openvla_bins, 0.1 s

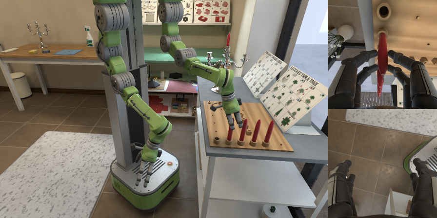R -106 291 913, -37 86 34, -14 -42 90, 126, tips 18 -74 147, 18 74 147, -18 74 147, -18 -74 147. L 344 76 949, 35 83 44, 7 -49 87, 19, tips 19 18 146, 18 -17 146, -18 -16 146, -18 16 146. Base. Camera 1379, -1 -87 -49

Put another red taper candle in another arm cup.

128 128 128 128 128 128 255 128 128 128 128 128 128 128 128 128 128 128 128 128 128 128 128 128 128 46 128 129 128 128 128 128 128 128 128 128 128 128 128 128 128
